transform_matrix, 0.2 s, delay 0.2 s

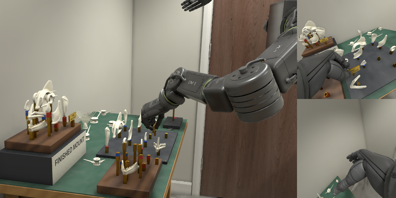R 427 -405 497, 72 46 -52, 47 -87 -11, 81, tips 13 -10 103, 18 89 104, 3 90 105, -11 90 102, -24 88 86. L 472 116 102, -1 -41 -91, -100 1 0, 0, tips 13 -31 105, 20 -44 106, 5 -44 106, -8 -34 50, -18 -34 45. Base. Camera 306 1133 424, 17 -96 -22, -98 -19 3
right matrix: 0.511 0.471 0.719 0.427 0.164 -0.875 0.456 -0.405 0.844 -0.115 -0.524 0.497; gripper: 0.081; thumb: 0.013 -0.010 0.103; index: 0.018 0.089 0.104; middle: 0.003 0.090 0.105; ring: -0.011 0.090 0.102; little: -0.024 0.088 0.086
left matrix: -0.006 -1.000 -0.008 0.472 -0.914 0.009 -0.406 0.116 0.406 0.004 -0.914 0.102; gripper: 0.000; thumb: 0.013 -0.031 0.105; index: 0.020 -0.044 0.106; middle: 0.005 -0.044 0.106; ring: -0.008 -0.034 0.050; little: -0.018 -0.034 0.045
base: 0.000 0.000 0.000

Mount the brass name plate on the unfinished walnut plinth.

right matrix: 0.511 0.470 0.720 0.426 0.165 -0.875 0.455 -0.404 0.844 -0.113 -0.524 0.498
left matrix: -0.006 -1.000 -0.013 0.447 -0.915 0.011 -0.404 0.211 0.404 0.010 -0.915 0.098; thumb: 0.013 -0.038 0.103; index: 0.019 -0.041 0.105; middle: 0.005 -0.041 0.104; ring: -0.008 -0.035 0.050; little: -0.017 -0.034 0.045
